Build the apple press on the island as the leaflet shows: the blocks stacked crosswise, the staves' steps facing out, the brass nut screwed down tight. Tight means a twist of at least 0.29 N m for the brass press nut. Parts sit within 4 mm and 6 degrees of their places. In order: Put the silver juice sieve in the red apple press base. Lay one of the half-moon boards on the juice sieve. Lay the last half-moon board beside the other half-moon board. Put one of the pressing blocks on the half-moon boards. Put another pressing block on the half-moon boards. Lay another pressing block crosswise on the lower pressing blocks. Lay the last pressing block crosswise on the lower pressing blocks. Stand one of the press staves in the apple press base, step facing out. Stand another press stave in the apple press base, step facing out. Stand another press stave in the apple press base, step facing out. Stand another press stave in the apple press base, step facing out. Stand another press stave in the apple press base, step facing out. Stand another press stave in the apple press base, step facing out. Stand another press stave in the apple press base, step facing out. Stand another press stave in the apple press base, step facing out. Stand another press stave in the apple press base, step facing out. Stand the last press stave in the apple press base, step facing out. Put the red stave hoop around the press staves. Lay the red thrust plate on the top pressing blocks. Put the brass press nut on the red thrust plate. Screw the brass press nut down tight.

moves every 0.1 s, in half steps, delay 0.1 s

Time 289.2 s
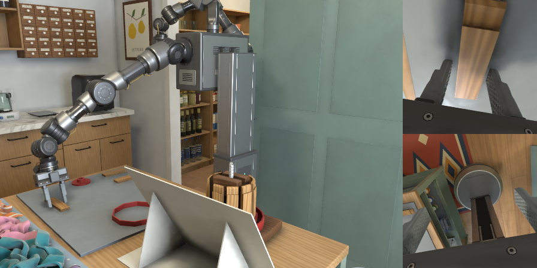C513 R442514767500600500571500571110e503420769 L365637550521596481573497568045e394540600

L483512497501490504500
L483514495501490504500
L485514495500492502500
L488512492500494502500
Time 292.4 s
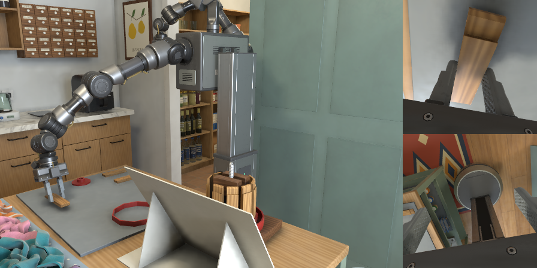C513 R441514767500600500571500571110e503420769 L365633551520596483568499573033e392532598

L512488489499516496500
L518492488499522494500
L524498487498528492500
L530504488498534492500
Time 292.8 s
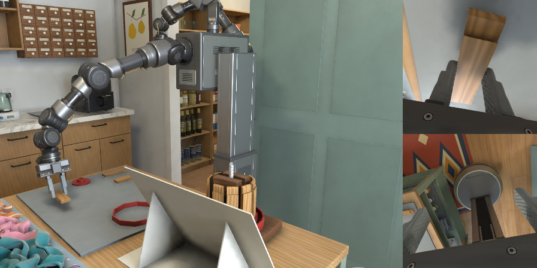C513 R442514767500600500571500571110e503420769 L369629550520596479579497562033e391521593

L536508487500538490500
L538508484500538490500
L540510486500540490500
L540508486498540490500
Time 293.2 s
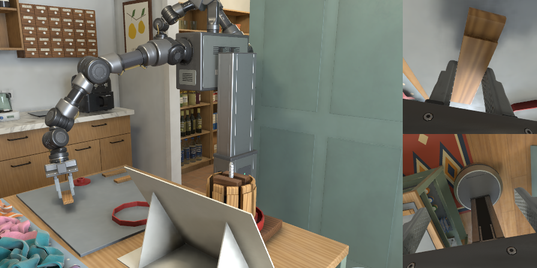C513 R441514767500600500571500571110e503420769 L376629549520594474590492542033e392517591

L544508487498540490500
L544506485498540490500
L544506487500540488500
L545506489500540488500
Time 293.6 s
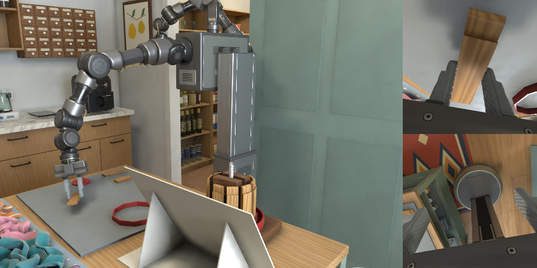C513 R441514767500600500571500571110e503420769 L385630547518593467598486515033e393513588

L544504487500540488500
L548504486500540488500
L549504488500540488500
L551502490500540488500
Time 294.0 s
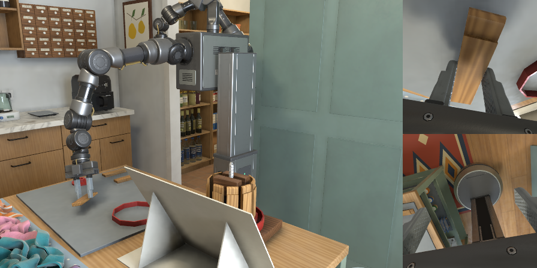C513 R441514767500600500571500571110e503420769 L394630545516591462597478488033e394510587

L551502490500540488500
L551502490500538488500
L553500489499540486500
L555498491499540486500
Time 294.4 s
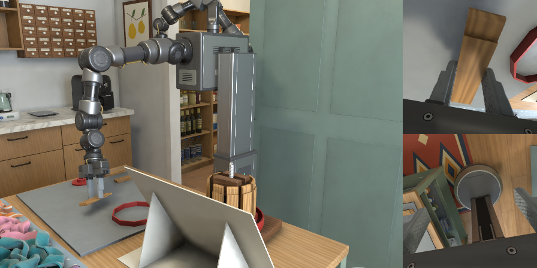C513 R442514767500600500571500571110e503420769 L406629544512589457586469460033e395507585

L555496491497540486500
L557496491497538486500
L557494491497538486500
L560494492499540486500
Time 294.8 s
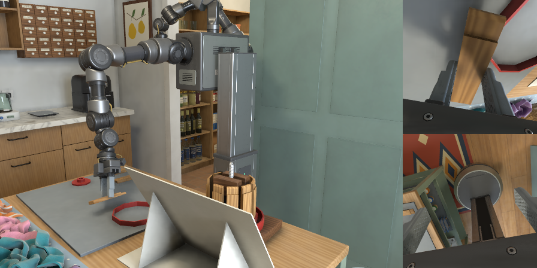C513 R442514767500600500571500571110e503420769 L416627543509588453572462442033e396507584

L560496492497540484500
L562496492497538484500
L564498493497538484500
L564496493495538485500
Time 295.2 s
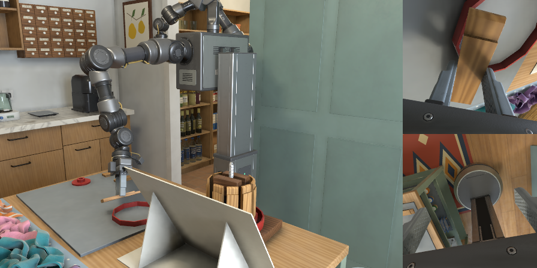C513 R442514767500600500571500571110e503420769 L428625542504586450549454426033e397509584

L566498493495538485500
L566498493494538483500
L566496493493538483500
L566496493493538483500e521538492
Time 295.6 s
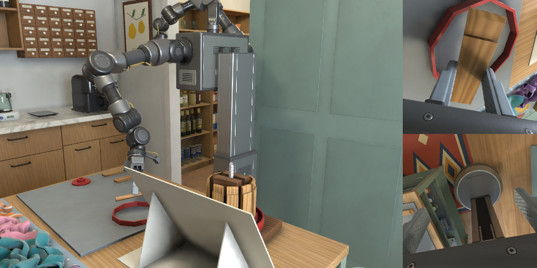C513 R442514767500600500571500571110e503420769 L443624541500584445519446418033e399516584

L566496493492536481500e525540491
L568494492490538480500e530542488
L566492495490536482500e534544487
L568490494490536482500
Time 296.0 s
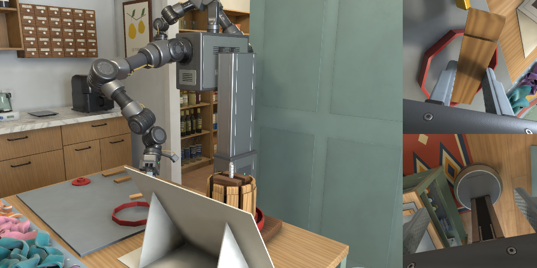C513 R441514767500600500571500571110e503421769 L455622540496581441495441419033e402522582

L568488492488534480500
L566488493487534478500e540568504
L564490493487534478500
L562492494485532478500
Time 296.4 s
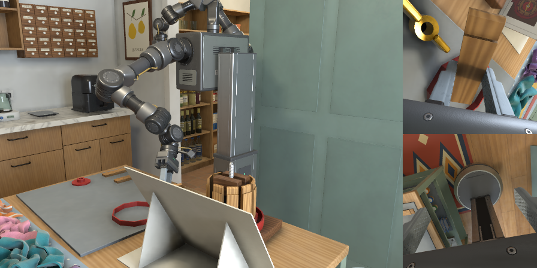C513 R442514767500600500571501571110e503421769 L469618539493577436468438429033e409532581

L564492493483530477500
L566492493483530477500
L564490493483528475500
L562490494480526473500
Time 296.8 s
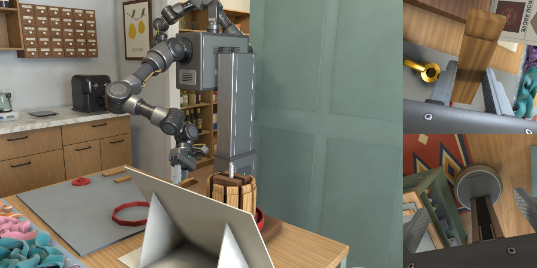C513 R441514767500600500571500571110e503420769 L482615538490571430445438445033e417543582

L562488494478524472500
L562488496480524471500
L560486496480522471500
L558486496480520469500
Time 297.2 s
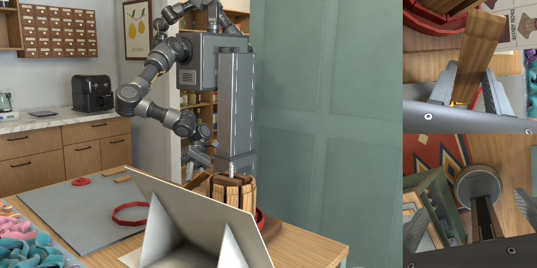C513 R441514767500600500571500571110e503420769 L494611537490562422426443465033e427546578

L556484495478518470500
L554484495478518470500
L555484497477516468500
L551484498479516467500
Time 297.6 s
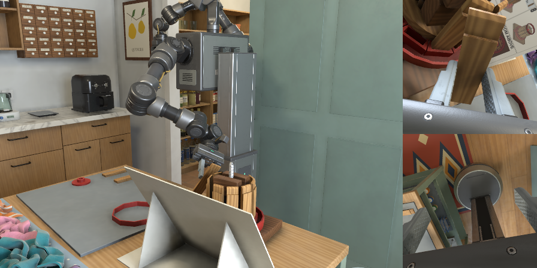C513 R442514767500600500571500571110e503420769 L507607537492550414410459485033e443542571

L551482498479514467500e573504489
L549482500479512467500e572506494
L544482497477510468500e572500494
L542484496479508467500
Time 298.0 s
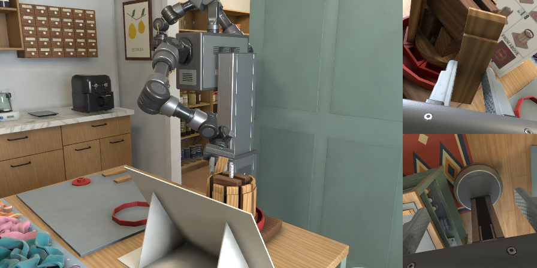C513 R442514767500600500571500571110e503420769 L515603537494540408403476496033e453541569

L537490491482506471500
L529496484485506476500
L520506478488504482500
L514512477491502487500
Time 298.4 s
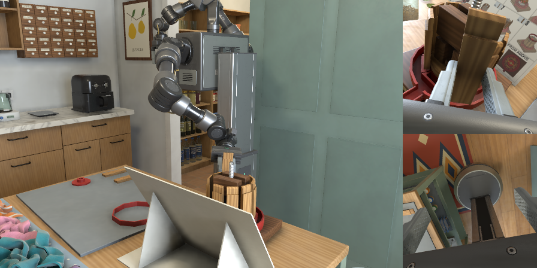C513 R442514767500600500571500571110e503420769 L522600535496529405400494503033e464539567

L507516476495502493500
L504518477
L500516480500500498500
L499512486
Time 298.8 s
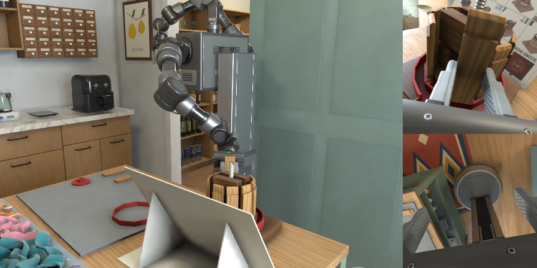C513 R442514767500600500571500571110e503420769 L524603531496526404400499504033e469538567

hold
hold
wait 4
L500502498
hold
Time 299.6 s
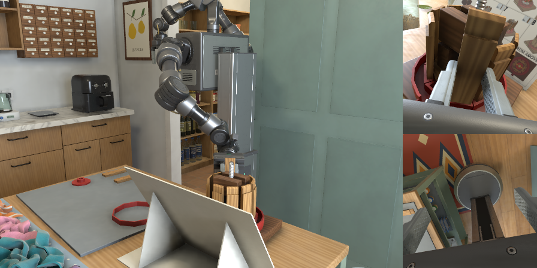C513 R442514767500600500571500571110e503420769 L524604530496526404400499504033e470537567

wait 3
L499506496
L499508494
L498508492
L498510492
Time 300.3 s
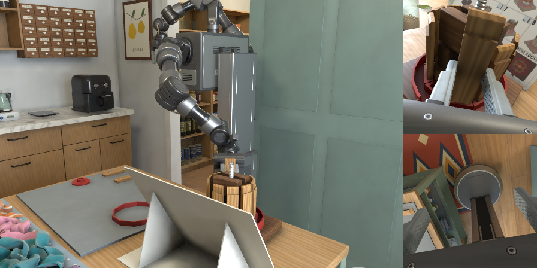C513 R442514767500600500571500571110e503420769 L524604529496526404400499504033e470537567

L498512490500498500500
L498514490
L498512488
L498512490
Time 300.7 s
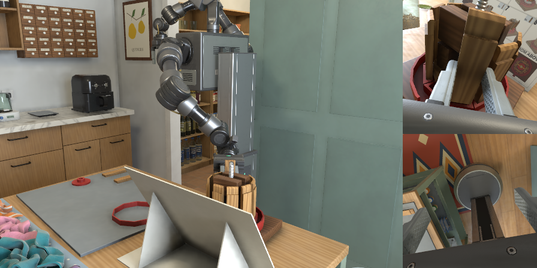C513 R442514767500600500571500571110e503420769 L524605528497526403400499503033e471537567

L498512490502498498500
L498514492
L498514492
L499516496
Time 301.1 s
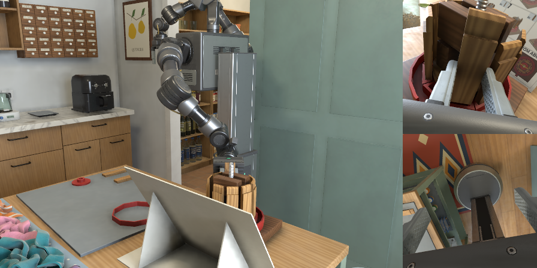C513 R442514767500600500571500571110e503420769 L524607526498527404400500502033e472537567

L500516498
L500516498
L500516498
L500518498500500500500
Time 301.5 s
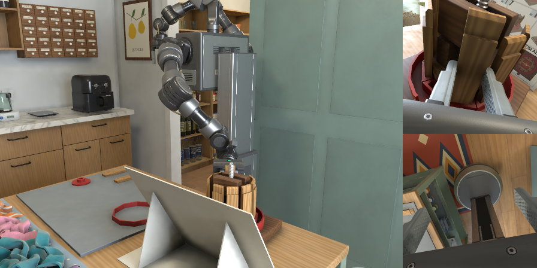C513 R442514767500600500571500571110e503420769 L524609526498526404400500502033e474538567

L500516498
L500516498
L500516498
L500516498
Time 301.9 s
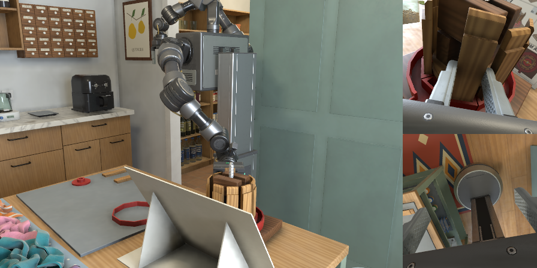C513 R442514767500600500571500571110e503420769 L524612526498526404400500502033e475539568

L500516498
L500516498
L500514498
hold
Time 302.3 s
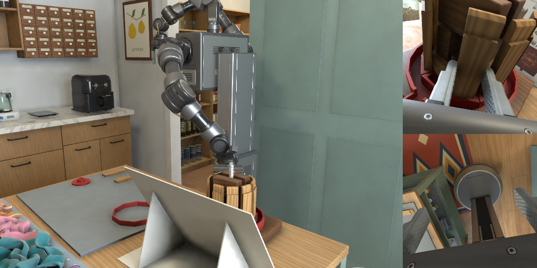C513 R441514767500600500571500571110e503420769 L524614526498526404400500502033e476540569

hold
hold
hold
L499504496500500500500
hold
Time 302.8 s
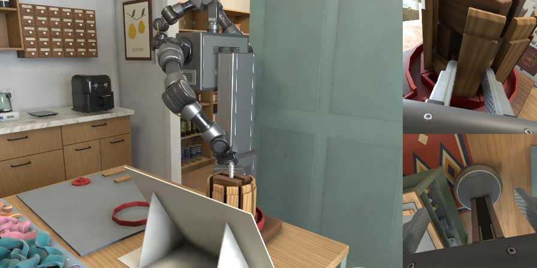C513 R441514768500600500571500571110e503420769 L524614526497526403400500503033e477541569

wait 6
L500504498500500500510
L500504498500500500506
hold
hold
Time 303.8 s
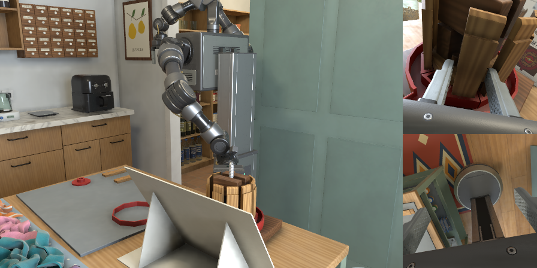C513 R442514767500600500571500571110e503420769 L524614526497526403400500503040e476541569

hold
hold
L498504500
L498506502
L499504506502498500500
